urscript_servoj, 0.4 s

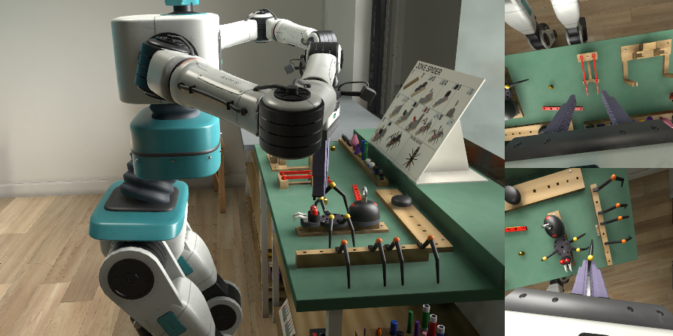R joints 74 53 -71 130 -93 101 97, 339 -200 137, -1 0 -100, -37 -93 1, 7. L joints 101 47 -102 115 -85 84 -113, 410 192 137, 0 0 -100, -2 100 0, 64. Torso joints 327. Base. Camera 161 -1146 497, 4 95 -31, 100 -5 -2
servoj([1.2845, 0.9273, -1.2363, 2.2667, -1.6270, 1.7656, 1.6892]) # right
rq_move(241) # right
servoj([1.7545, 0.8271, -1.7770, 2.0008, -1.4884, 1.4586, -1.9662]) # left
rq_move(128) # left
set_torso([0.327])
set_base([0.000, 0.000, 0.0000])

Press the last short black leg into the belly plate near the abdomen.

servoj([1.3447, 0.6900, -1.3059, 2.1084, -1.6657, 1.7649, 0.8543]) # right
rq_move(255) # right
servoj([1.7559, 0.8281, -1.7756, 2.0005, -1.4857, 1.4596, -1.9677]) # left
set_torso([0.326])
set_base([0.000, 0.000, -0.0002])
